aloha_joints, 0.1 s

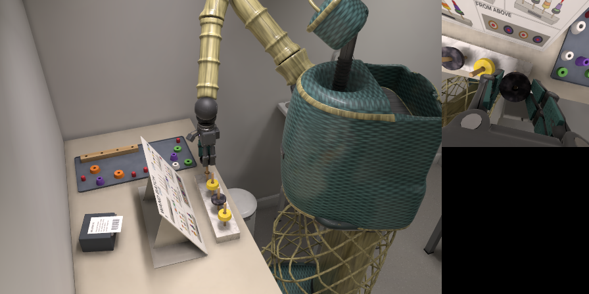R joints 139 29 28 141 -81 -40 69, 466 -156 1045, 0 0 -100, 26 -96 0, 54. Torso joints 766. Base. Camera 453 1080 2058, -3 -79 -61, -100 3 1
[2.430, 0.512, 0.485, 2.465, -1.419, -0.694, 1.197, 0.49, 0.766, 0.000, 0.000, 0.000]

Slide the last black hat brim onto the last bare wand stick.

[2.386, 0.488, 0.466, 2.458, -1.493, -0.661, 1.255, 0.38, 0.766, 0.000, 0.000, 0.000]
